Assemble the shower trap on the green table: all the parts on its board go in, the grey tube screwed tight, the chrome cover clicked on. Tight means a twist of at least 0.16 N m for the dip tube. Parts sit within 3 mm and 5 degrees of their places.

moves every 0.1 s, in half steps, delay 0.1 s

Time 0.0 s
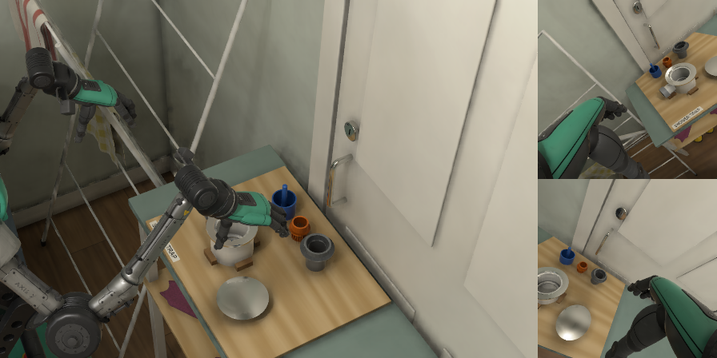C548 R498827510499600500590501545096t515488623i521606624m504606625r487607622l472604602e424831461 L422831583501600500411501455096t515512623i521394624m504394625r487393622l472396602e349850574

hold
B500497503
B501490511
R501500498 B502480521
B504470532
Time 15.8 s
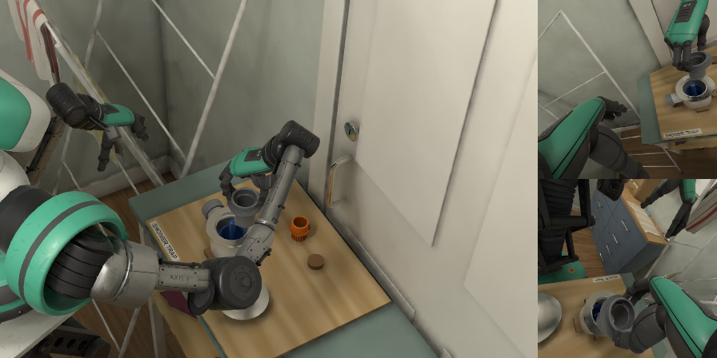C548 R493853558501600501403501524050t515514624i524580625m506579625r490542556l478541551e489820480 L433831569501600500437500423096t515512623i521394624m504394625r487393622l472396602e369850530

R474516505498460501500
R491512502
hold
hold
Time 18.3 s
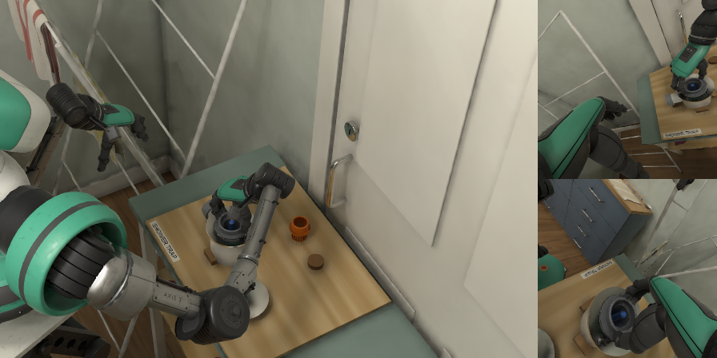C548 R489876559500600500445500583050t514514624i524580625m506579625r490542556l478541551e484832463 L433831568501600500437500423096t515512623i521394624m504394625r487393622l472396602e369850530

R499498496502602501500
R499498496502602501500
R497498497502602501500
R497500497502604501500t504522496r500501499
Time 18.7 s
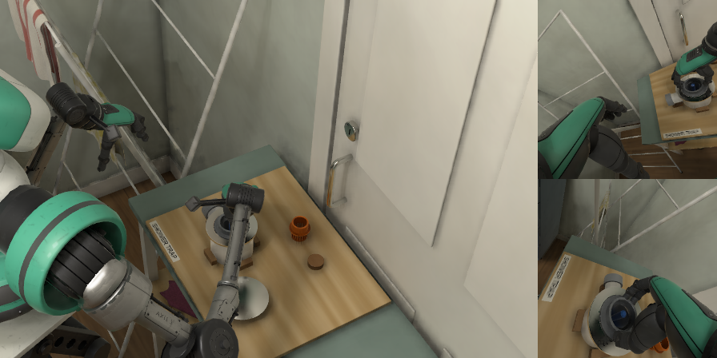C548 R489876559500600500505500600050t514514624i524580625m506579625r490542556l478541551e478837452 L433831569501600500437500423096t515512623i521394624m504394625r487393622l472396602e370850530

R496500499502604501500
R498500499500604500500
R498500499500604500500
R498500501500604500500
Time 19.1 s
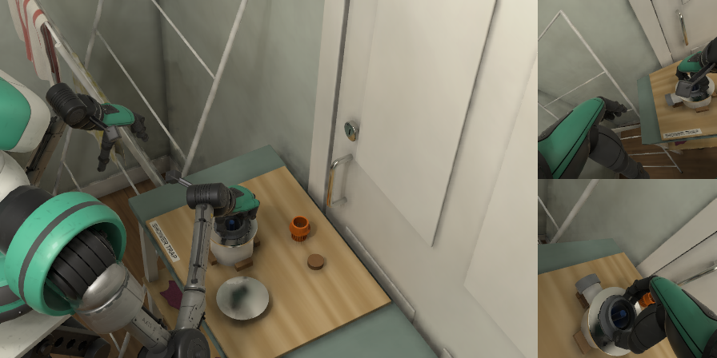C548 R489877558500600501571500570050t515514624i524580625m506579625r490543556l478541551e464846457 L433831568501600500437500423096t515512623i521394624m504394625r487393622l472396602e370850530

R498500501500604500500e444518577
R499500502500602500500e469502585
R501500504500602500500
R501498504498596499500
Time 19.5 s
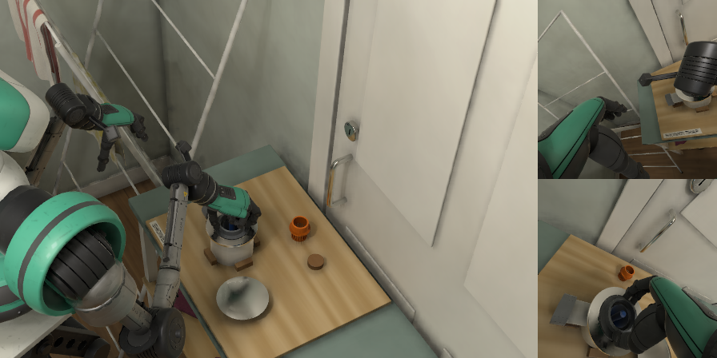C548 R489877558500600501600500505050t515513624i524580625m506578625r490543556l478541551e455848474 L433831568501600500437501423096t515512623i521394624m504394625r487393622l472396602e369850530

R499498502498564499500e475488564
hold
R500500500500486500500
hold
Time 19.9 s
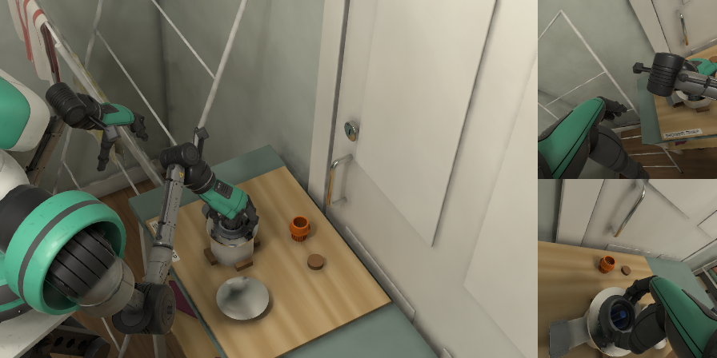C548 R489877558500600501598500481050t515514624i524580625m506578625r490543556l478541551e452847480 L433831569501600500437500423096t515512623i521394624m504394625r487393622l472396602e369850530

hold
hold
hold
R501498502t502513499i499493500m500495499
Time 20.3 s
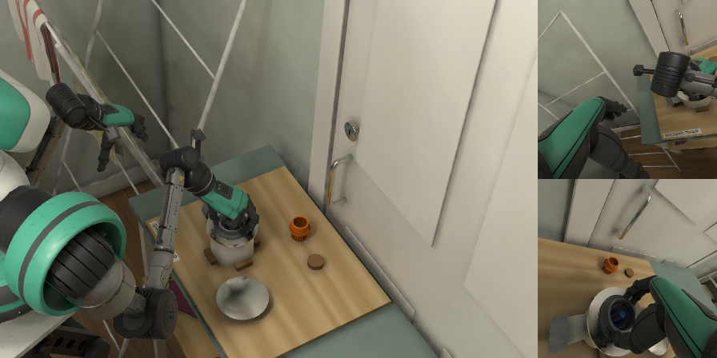C548 R489877558500600501599500485050t516513624i524580625m506578625r490543556l478541551e452847479 L433831568501600500437500423096t515512623i521394624m504394625r487393622l472396602e369850530

R502496501t500501500i500499500m500499500
R500494500t500499500i500501500m500501500
R500494500t500499500i500502500m500502500
Rt500499500i500502500m500502500
